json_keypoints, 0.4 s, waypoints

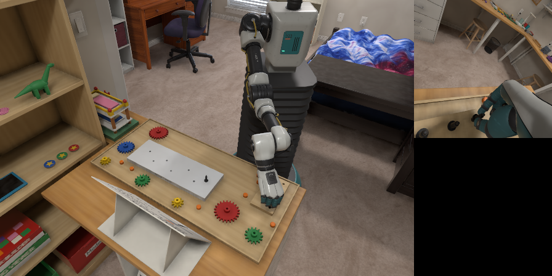R 702 -162 55, 0 0 -100, 96 27 0, 0, tips 15 37 125, 16 57 126, 6 43 74, -10 40 66, -21 39 59. Base. Camera 1316 -411 886, -76 2 -65, 2 100 1
{"arm": {"points": [701.8, -161.3, 175.1, 692.4, -164.5, 55.1, 711.7, -159.2, 55.1], "thumb": [15.0, 37.4, 124.8], "index": [16.0, 57.3, 125.7], "middle": [6.0, 43.3, 74.5], "ring": [-9.9, 40.4, 65.9], "little": [-21.5, 39.1, 59.3]}, "base": [0.0, 0.0, 0.000]}

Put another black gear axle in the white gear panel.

{"arm": {"points": [676.8, -218.6, 210.5, 667.9, -221.8, 90.5, 687.3, -216.3, 90.6], "thumb": [16.2, 49.0, 120.3], "index": [17.8, 45.7, 121.3], "middle": [6.0, 43.4, 69.5], "ring": [-9.9, 40.4, 61.2], "little": [-20.5, 39.1, 56.3]}}
